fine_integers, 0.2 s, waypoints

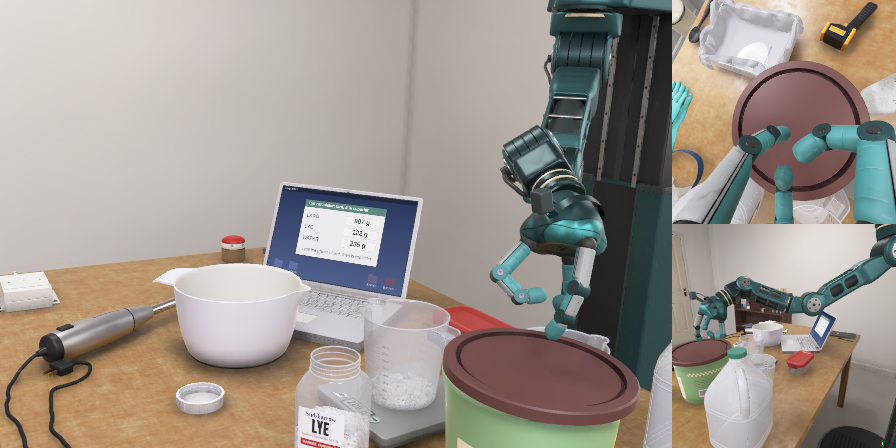R 607 463 230, 38 33 -87, -2 -93 -36, 10, tips 0 0 152, 17 10 112, -17 10 112. Camera 1207 989 514, -49 -84 -22, -87 50 4
60675,46302,22982,-27274,1287,-5253,960,0,3,15239,1691,976,11240,-1710,988,11234

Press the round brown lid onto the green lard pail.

60632,46257,22905,-27260,1295,-5259,1022,0,-12,15245,1707,970,11232,-1727,981,11226
